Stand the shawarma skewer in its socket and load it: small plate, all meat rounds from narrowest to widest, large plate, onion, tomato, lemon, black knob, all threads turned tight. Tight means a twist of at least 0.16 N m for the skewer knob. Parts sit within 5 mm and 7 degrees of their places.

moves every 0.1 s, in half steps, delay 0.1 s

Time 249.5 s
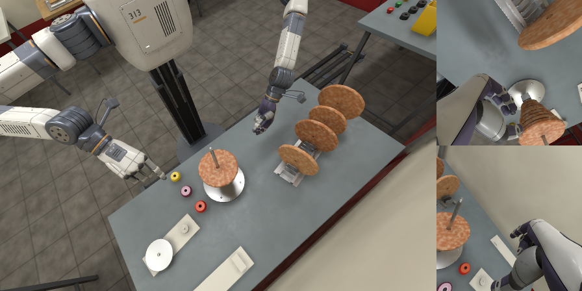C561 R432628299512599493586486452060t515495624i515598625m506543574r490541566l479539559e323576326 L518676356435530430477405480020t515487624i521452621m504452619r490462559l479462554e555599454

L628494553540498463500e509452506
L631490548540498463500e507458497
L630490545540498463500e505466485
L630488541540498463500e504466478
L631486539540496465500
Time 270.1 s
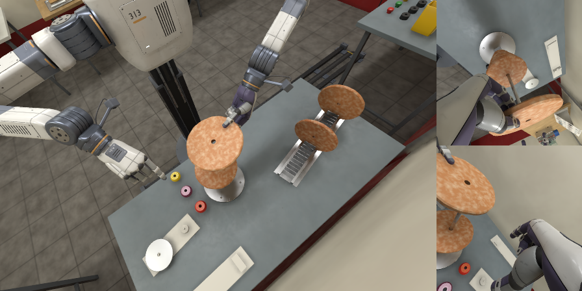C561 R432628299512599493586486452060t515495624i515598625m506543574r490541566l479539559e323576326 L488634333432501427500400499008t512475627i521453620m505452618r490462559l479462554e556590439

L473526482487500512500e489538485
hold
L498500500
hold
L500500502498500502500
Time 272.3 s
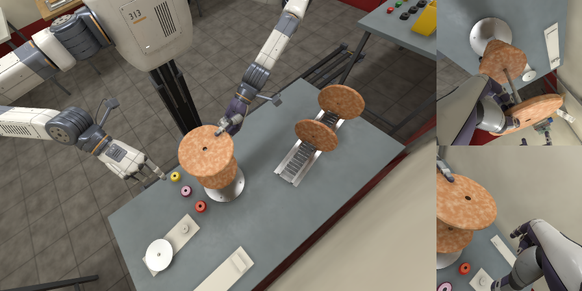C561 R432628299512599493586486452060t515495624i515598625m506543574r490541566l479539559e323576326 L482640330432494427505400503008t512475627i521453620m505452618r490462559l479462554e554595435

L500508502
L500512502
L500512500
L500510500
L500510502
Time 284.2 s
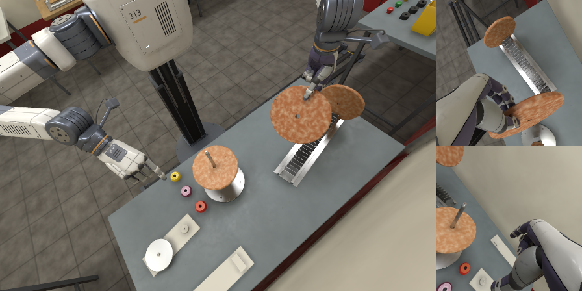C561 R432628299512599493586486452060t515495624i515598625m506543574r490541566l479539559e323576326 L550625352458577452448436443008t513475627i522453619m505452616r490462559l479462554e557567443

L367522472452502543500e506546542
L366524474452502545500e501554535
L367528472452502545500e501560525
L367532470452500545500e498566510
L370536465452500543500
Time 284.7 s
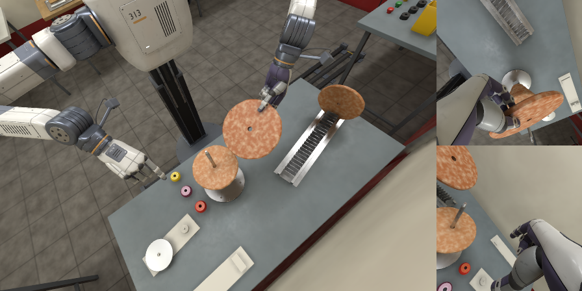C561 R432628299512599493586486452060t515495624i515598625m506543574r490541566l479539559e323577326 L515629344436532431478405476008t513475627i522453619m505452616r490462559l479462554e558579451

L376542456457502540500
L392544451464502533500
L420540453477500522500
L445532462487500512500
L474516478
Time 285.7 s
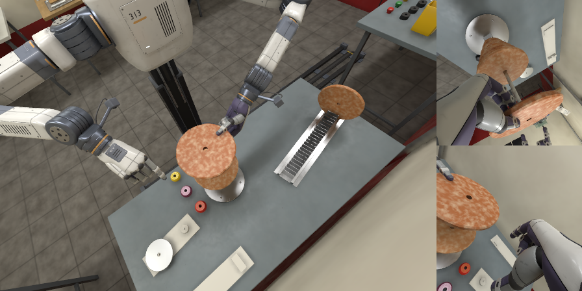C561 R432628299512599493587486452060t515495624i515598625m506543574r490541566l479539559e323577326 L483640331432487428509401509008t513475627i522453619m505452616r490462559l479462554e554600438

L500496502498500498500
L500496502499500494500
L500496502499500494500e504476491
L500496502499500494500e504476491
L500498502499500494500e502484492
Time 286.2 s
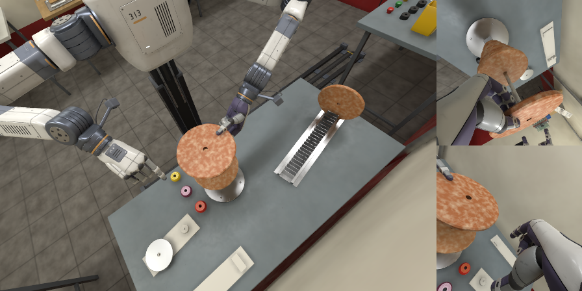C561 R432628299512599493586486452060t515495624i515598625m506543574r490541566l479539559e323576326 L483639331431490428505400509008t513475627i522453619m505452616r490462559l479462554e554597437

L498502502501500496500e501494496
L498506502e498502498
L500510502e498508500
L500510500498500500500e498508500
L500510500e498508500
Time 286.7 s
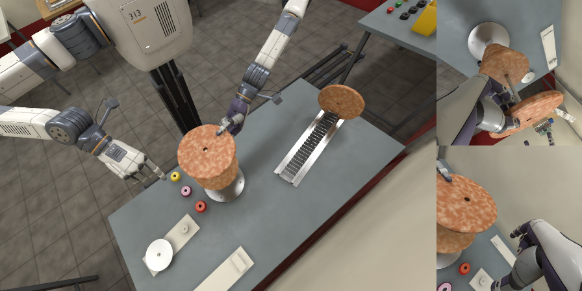C561 R432628299512599493586486452060t515495624i515598625m506543574r490541566l479539559e323576326 L483641331431494428501400508008t513475627i522453619m505452616r490462559l479462554e555595436

L498510502e498508502
L500512502e498510502
L500510502e498510502
L500510502
L498508502
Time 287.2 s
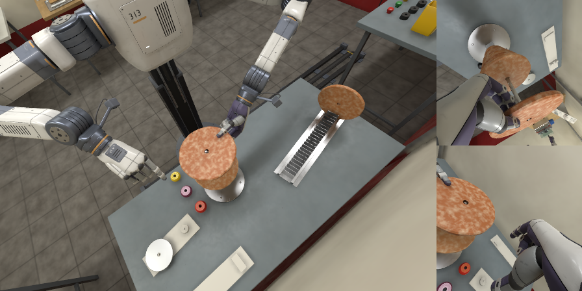C561 R432628299512599493586486452060t515495624i515598625m506543574r490541566l479539559e323576326 L483644331431494428501400508008t513475627i522453619m505452616r490462559l479462554e554597436

hold
L500500500
hold
hold
L505510507
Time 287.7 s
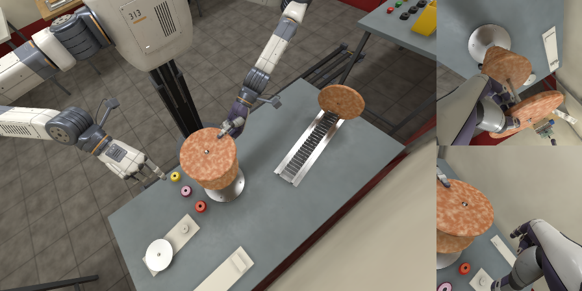C561 R432628299512599493586486452060t515495624i515598625m506543574r490541566l479539559e323576326 L483645331431494428501400508008t513475627i522453619m505452616r490462559l479462554e554598436

L512520511
L516526513
L516526513
L508542510
L501554504
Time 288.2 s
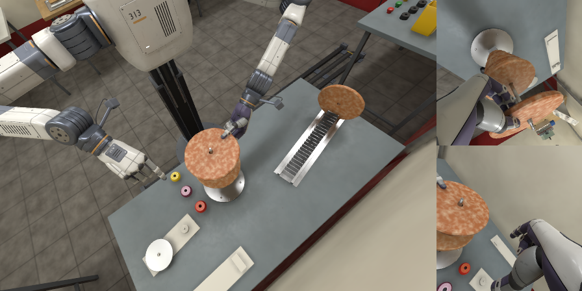C561 R432628299512599493586486452060t515495624i515598625m506543574r490541566l479539559e323576326 L486651333431494428501400508008t513475627i522453619m505452616r490462559l479462554e554601439

L498554500
L500542500
L500524500
hold
hold
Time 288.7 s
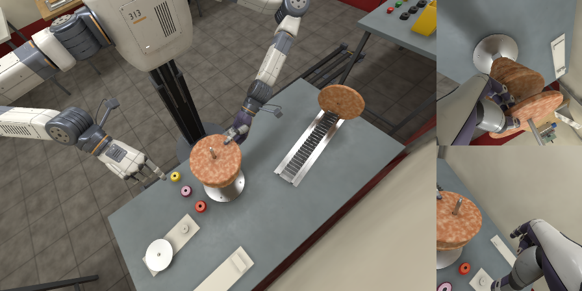C561 R432628299512599493586486452060t515495624i515598625m506543574r490541566l479539559e323576326 L487662334431494428501400508008t513475627i522453619m505452616r490462559l479462554e551609440

L498498502
hold
Lt501517498i498505500m500497504
Lt505522497i498508498m500495505
Lt508524497i498508498m499493506
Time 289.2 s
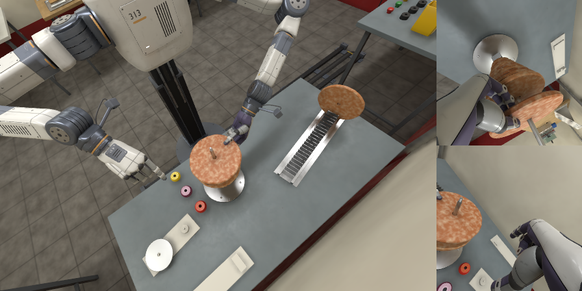C561 R432628299512599493586486452060t515495624i515598625m506543574r490541566l479539559e323576326 L487662334431494428501400508009t513477627i521453619m505453616r490462559l479462554e551609440

L500500502500500500500t505514497i499508498m499496503
Lt498506499i501504500m500501499
Lt494502500i501499502m500504497
Li501494502
Li503492502m500502498
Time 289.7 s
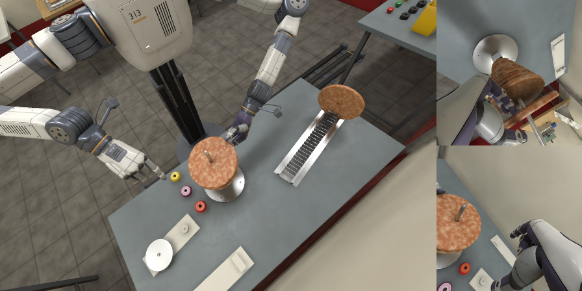C561 R432628299512599493586486452060t515495624i515598625m506543574r490541566l479539559e323576326 L487662334431494428501400508032t516500624i520457621m504449620r490462559l479462554e551609440

Li503492502
Li504492501
Li502495500
Li499502498
Li497506498m501501500
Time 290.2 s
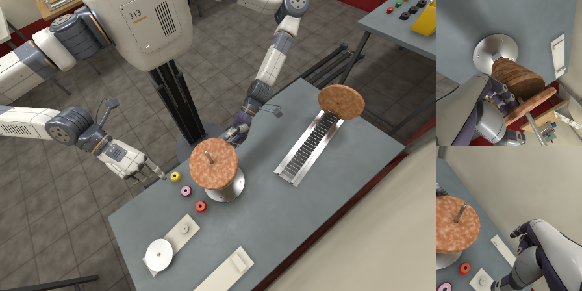C561 R432628299512599493586486452060t515495624i515598625m506543574r490541566l479539559e323576326 L487662334431494428501400508037t513500624i524445623m504450618r490462559l479462554e551609440

L500502500i497507499
L505508507i498506499
L511514515i499508498
L518520520i499509497
L520520521i500508497
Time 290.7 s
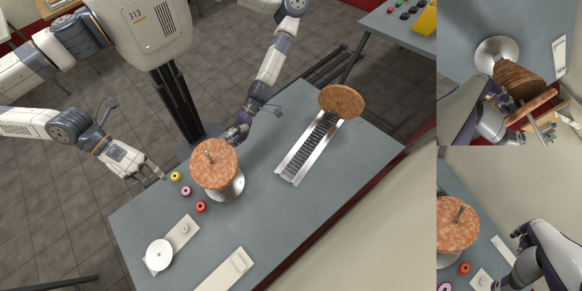C561 R432628299513599493586486452060t515495624i515598625m506543574r490541566l479539559e323576326 L488664335431494428501400508033t513500624i520453622m505451618r490462559l479462554e551610442

L523512525i500503498
L528504532t500497500i500498499m499500500
L544496546502500498500t501491500i501494501m499500501
L562490558507498495500t501489500i500494502
L584492566517498487500t501490500m500501501
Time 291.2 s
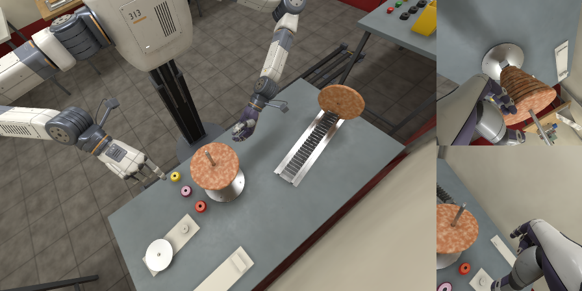C561 R432628299513599493586486452060t515495624i515598625m506543574r490541566l479539559e323576326 L495666343431494428500400507028t514497624i520456619m504451618r490462559l479462554e551612452

L604496569527498477500
L615498565534496472500t500496500e518428541
L618502561537496471500t500498500e513434533
L617502557536496473500e509446524
L621502558536496473500t500499500m500500501
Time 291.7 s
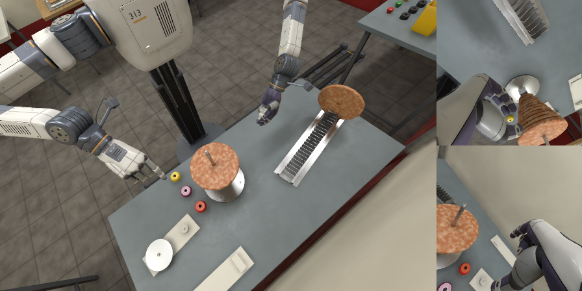C561 R432628299513599493586486452060t515495624i515598625m506543574r490541566l479539559e323576326 L521666360435524428482403484019t515486624i520453621m504452619r490462559l479462554e555596465

L621500556536498473500
L622498554537498471500
L622496552537498471500
L618496551534498472500
L620496551534498472500
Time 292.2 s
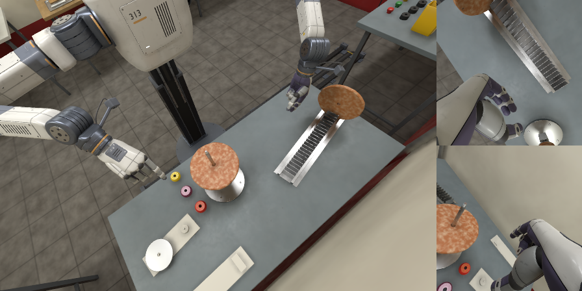C561 R432628299513599493586486452060t515495624i515598625m506543574r490541566l479539559e323577326 L553667374447560440460420456018t515486624i520453621m504452620r490462559l479462554e556588468

L618494551534498472500e504484478
L620492551535498470500e505484475
L618492551532500472500e506486469
L618492551532500472500e505488466
L619492549533500470500
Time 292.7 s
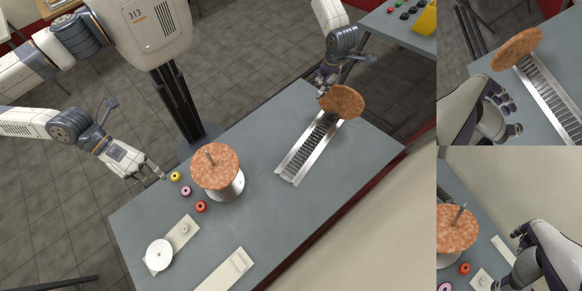C561 R432628299512599493586486452060t515495624i515598625m506543574r490541566l479539559e323577326 L585667389465585461445448435018t515486624i520453621m504452620r490462559l479462554e557584464

L617496549535500470500
L607502547532500472500
L583512535525500477500
L556522524518502481500
L529518510510502490500
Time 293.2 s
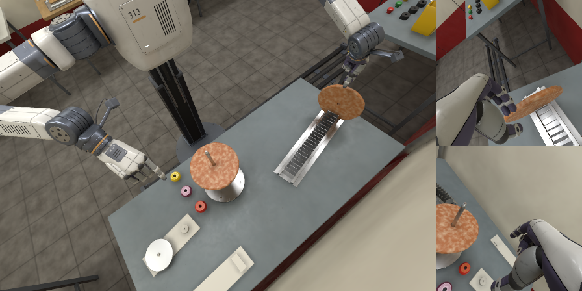C561 R432628299512599493586486452060t515495624i515598625m506543574r490541566l479539559e323576326 L613667402487598485436480425018t515486624i520453621m504452620r490462559l479462554e558584454

L510508502
hold
hold
hold
hold
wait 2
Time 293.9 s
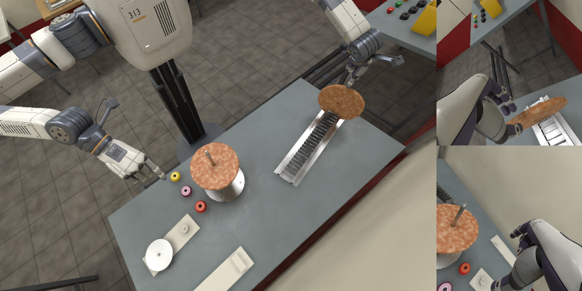C561 R432628299512599493586486452060t515495624i515598625m506543574r490541566l479539559e323576326 L617669403491599490435487425018t515486624i520453621m504452620r490462559l479462554e558586451

L500502498
hold
hold
hold
L500516502
L500532502
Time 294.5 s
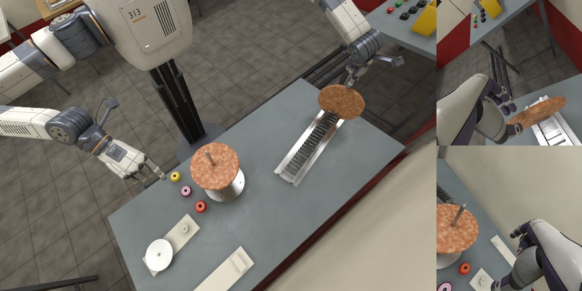C561 R432628299512599493586486452060t515495624i515598625m506543574r490541566l479539559e323576326 L617670403491599490435487425018t515486624i520453621m504452620r490462559l479462554e558586450

L500542502
L500540500
L500540500
L500536500
L500522500
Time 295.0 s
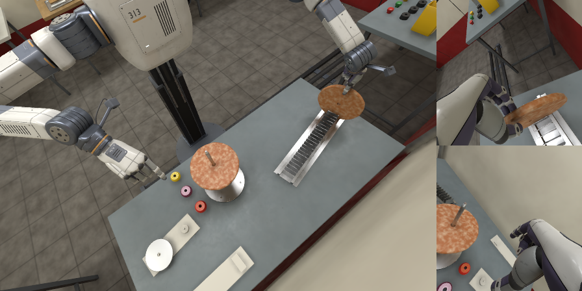C561 R432628299512599493586486452060t515495624i515598625m506543574r490541566l479539559e323576326 L617680404491599490435486425018t515486624i520453621m504452620r490462559l479462554e557591447

L500508500
hold
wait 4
L500498500
hold
hold
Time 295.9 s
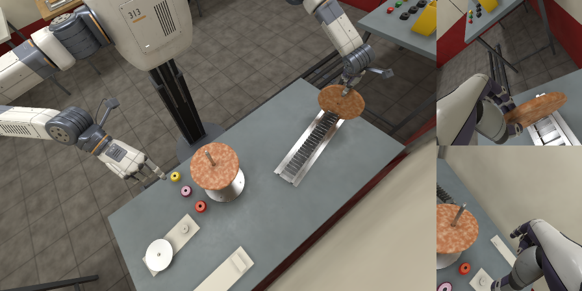C561 R432628299512599493586486452060t515495624i515598625m506543574r490541566l479539559e323576326 L617682404491599490435487425018t515486624i520453621m504452620r490462559l479462554e556592446

hold
Lt500479500i500507495m501510491
Lt499480501i500509494
Lt500480500i500508494m501508492
Lt499477498i498511492m500512489
Lt498471495i498513490m500513488
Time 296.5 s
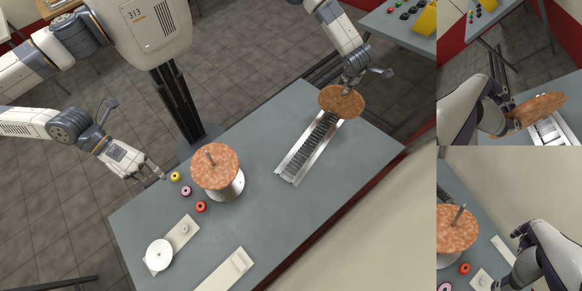C561 R432628299512599493586486452060t515495624i515598625m506543574r490541566l479539559e323576326 L617682404491599490435487425009t514479627i520455618m505455617r490462559l479462554e556592446

Lt498466492
Lt499459488
Lt499458487
Lt498458486
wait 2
L500482500
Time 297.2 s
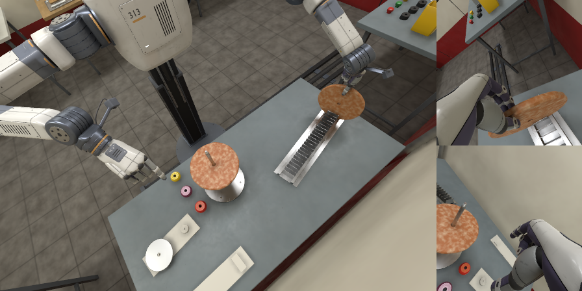C561 R432628299512599493586486452060t515495624i515598625m506543574r490541566l479539559e323576326 L617681404491599490435487425008t513476627i521454619m505453617r490462559l479462554e556592446

L500462500
L502434500
L495416497
L473410480491500506500
L448416463483500513500
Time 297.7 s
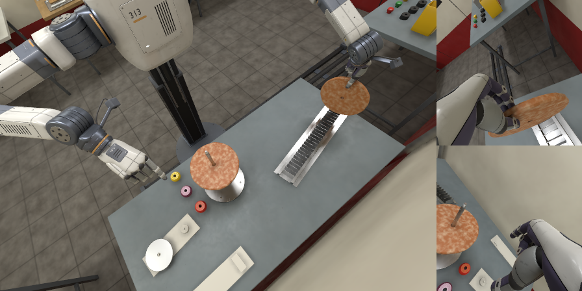C561 R433628299512599493587486452060t515495624i515598625m506543574r490541566l479539559e323576326 L616668403491599490435486425008t512476627i521454619m505452617r490462559l479462554e558587450

L423434445475500521500
L407450436467502530500
L396462431462504535500e499488533
L393466433460502535500e497494534
L391470435460502535500e499500526
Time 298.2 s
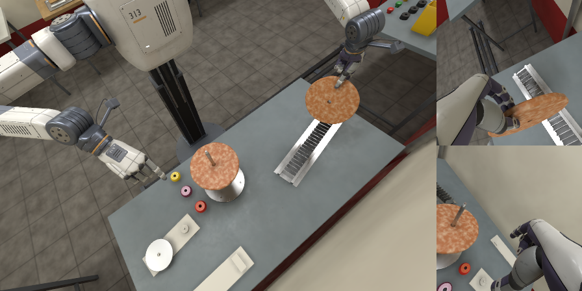C561 R433628299512599493586486452060t515495624i515598625m506543574r490541566l479539559e323576326 L593654387470589466441454434008t512476627i521454619m505452617r490462559l479462554e558580460

L389472434460502537500e497504526
L387474436460502537500e497506522
L389476436460500535500
L388478440460500535500
L386478440462502535500
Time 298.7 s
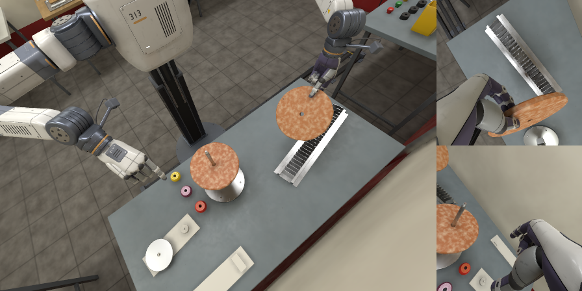C561 R432628299512599493586486452060t515495624i515598625m506543574r490541566l479539559e323577326 L564647370447561441459421455008t512476627i521454619m505452617r490462559l479462554e557581466

L382480441462502535500
L382482441462502535500
L380484440462500535500
L379484442463500533500e499528487
L379486444465500532500
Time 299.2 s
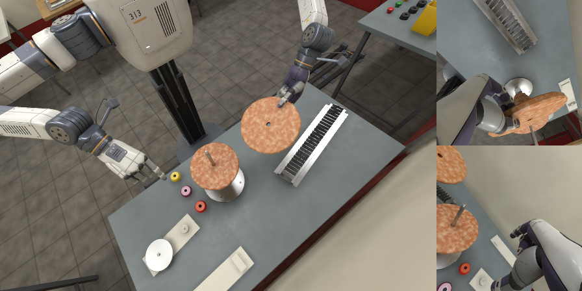C561 R432628299512599493586486452060t515495624i515598625m506543574r490541566l479539559e323577326 L533641355433522429485402484008t512475627i521453619m505452617r490462559l479462554e557587466

L377488444467500532500
L375492443470500528500
L373494443473500523500
L377498442483500515500e495528423
L385502444e497502405
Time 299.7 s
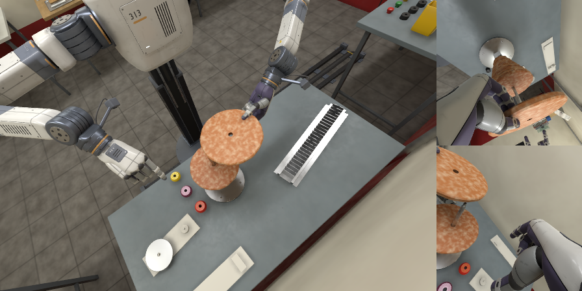C561 R432628299512599493586486452060t515495624i515598625m506543574r490541566l479539559e323577326 L501637341432489428507401508008t512475627i521454619m505452617r490462559l479462554e556597457

L408508450e496490409
L438512463
L470508479
L491502494
hold
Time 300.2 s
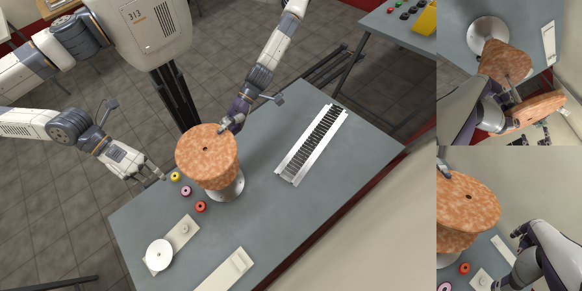C561 R432628299512599493586486452060t515495624i515598625m506543574r490541566l479539559e323576326 L484639331432488428508401509008t512475627i521453619m505452617r490462559l479462554e555596438

hold
L498498500497500504500
hold
hold
hold
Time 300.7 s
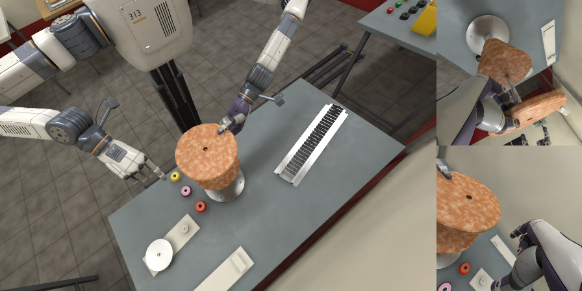C561 R432628299512599493586486452060t515495624i515598625m506543574r490541566l479539559e323576326 L484640331432487428509401509008t512475627i521453619m505452617r490462559l479462554e555597438

hold
hold
L496496501
hold
hold
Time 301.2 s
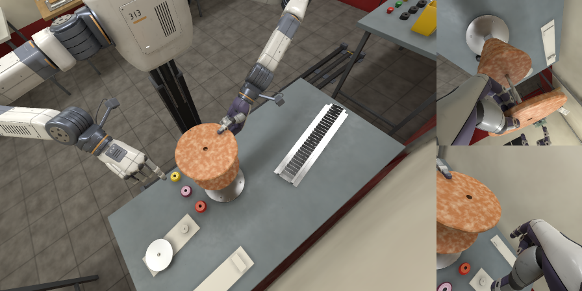C561 R432628299512599493586486452060t515495624i515598625m506543574r490541566l479539559e323576326 L484639331432487428509401509008t512475627i521453619m505452617r490462559l479462554e555596438

L500498502
hold
hold
L498496502500500500500
L497496504502500498500
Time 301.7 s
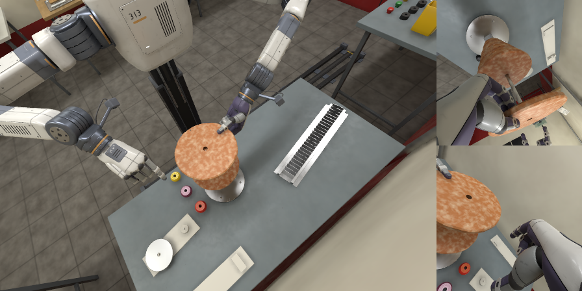C561 R432628299512599493586486452060t515495624i515598625m506543574r490541566l479539559e323576326 L484639331432487428509401509008t512475627i521453619m505452617r490462559l479462554e555596438

L497496504503500496500
L497498504505500497500
L498500502502500498500
L498506502
L500508502
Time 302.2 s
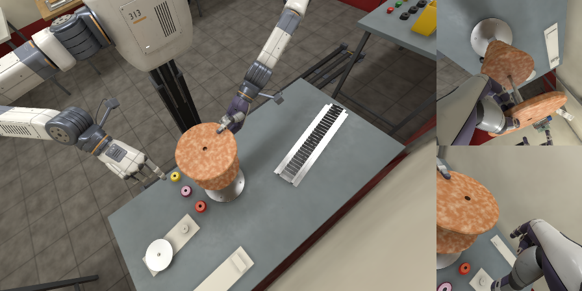C561 R432628299512599493586486452060t515495624i515598625m506543574r490541566l479539559e323576326 L484640332432492427506400505008t512475627i521453619m505452617r490462559l479462554e555592437

L500510502
L500510500
L498510500
L498510502
L498510502
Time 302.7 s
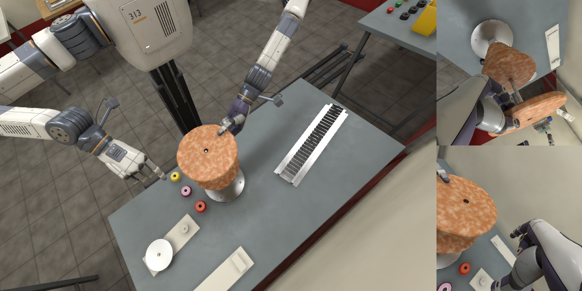C561 R432628299512599493586486452060t515495624i515598625m506543574r490541566l479539559e323576326 L484643332432492427506400505008t512475627i521453619m505452617r490462559l479462554e555594436

L500510502
L500508502
L500506502
hold
L498498500
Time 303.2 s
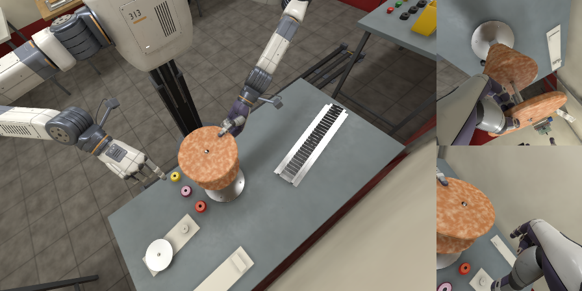C561 R432628299512599493586486452060t515495624i515598625m506543574r490541566l479539559e323576326 L484646332432492427506400505008t512475627i521453619m505452617r490462559l479462554e554596437

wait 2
L505506505
L512514511
L515520515
L515520515
L508530510
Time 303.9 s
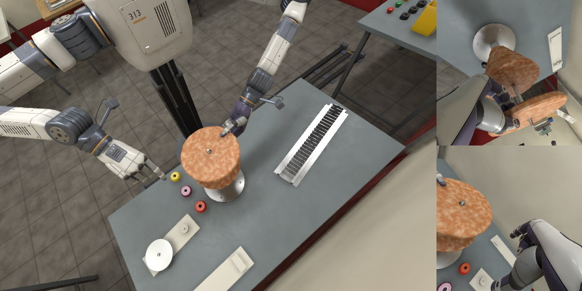C561 R432628299512599493586486452060t515495624i515598625m506543574r490541566l479539559e323576326 L486648334432492427506400505008t512475627i521453619m505452617r490462559l479462554e554599439

L501542504
L498544500
L498534500
L500518502
L500504502
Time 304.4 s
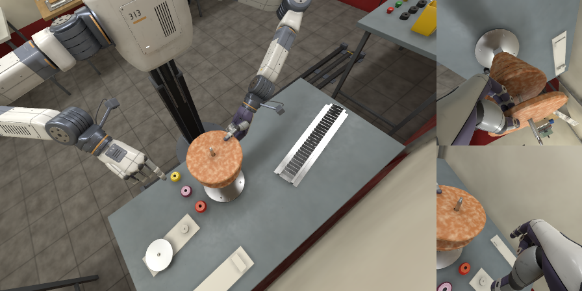C561 R432628299512599493586486452060t515495624i515598625m506543574r490541566l479539559e323576326 L487658335432492428506400505008t512475627i521453619m505452617r490462559l479462554e552606441

hold
hold
hold
Lt502517498i500503501m499501503
Lt506522497i499506499m499503502
Lt510522497i499508498m499504502
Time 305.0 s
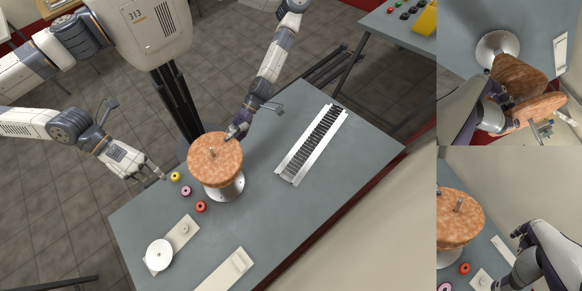C561 R432628299512599493586486452060t515495624i515598625m506543574r490541566l479539559e323576326 L487659335432492427506400505009t512477627i521454619m505453617r490462559l479462554e552607441

L500500502502500498500t506512498i499507499m499502503
Lt498505499i500504500m500499503
L500500500500500500500t493502500i501499502m501497501
Li502495501m501497499
Li503492502m501499498
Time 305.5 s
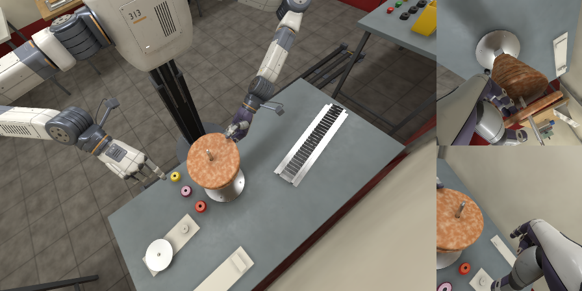C561 R432628299512599493586486452060t515495624i515598625m506543574r490541566l479539559e323576326 L487659335432493427506400505028t516498624i520457621m504453622r490462559l479462554e552606441

Li503492501m500499499
Li502492501m500500499
Li499500499m500501498
Li498504498m500502497
Li498506498m500503497
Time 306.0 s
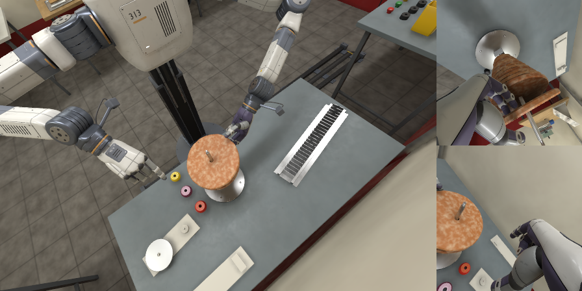C561 R432628299512599493586486452060t515495624i515598625m506543574r490541566l479539559e323576326 L487659335432492427506400505035t513499624i523446623m505451620r490462559l479462554e552607441

Li499504499m500504497
Lm500505499
Li499503500m500505500
Li499504499m500505501
Li500502500m501504500
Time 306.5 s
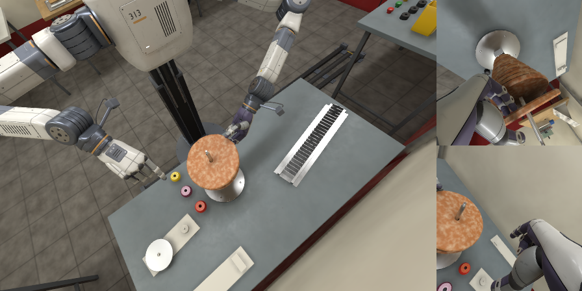C561 R432628299512599493586486452060t515495624i515598625m506543574r490541566l479539559e323576326 L487659335432492427506400505031t513499624i521452622m504453620r490462559l479462554e552607441

Li500501499m501502499
Li500499499m501501497
Li500498499m501498498
L504504503i500499499m501496498
L510512510m501496498
